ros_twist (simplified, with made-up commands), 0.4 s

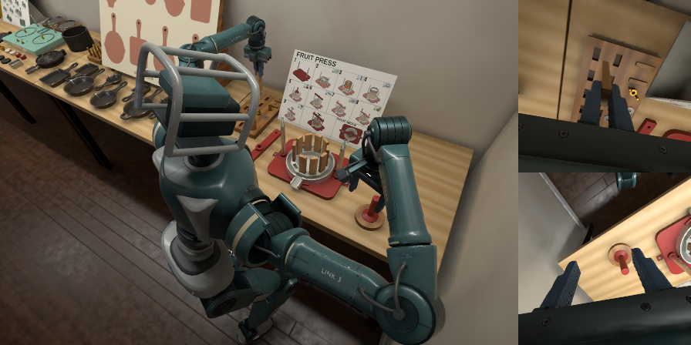R 288 -299 294, 1 1 -100, 0 100 1, 69. L 536 485 162, 0 2 -100, 38 -93 -2, 11. Base. Camera -122 -503 896, 33 55 -77, 80 -59 -8

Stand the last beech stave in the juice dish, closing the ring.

right_twist: {linear: {x: 0.000, y: 0.000, z: 0.000}, angular: {x: 0.00, y: 0.00, z: 0.00}}
right_gripper: {position: 0.069}
left_twist: {linear: {x: -0.019, y: -0.154, z: 0.208}, angular: {x: -0.01, y: -0.01, z: 0.29}}
left_gripper: {position: 0.000}
cmd_vel: {linear: {x: 0.000, y: 0.000}, angular: {z: 0.000}}
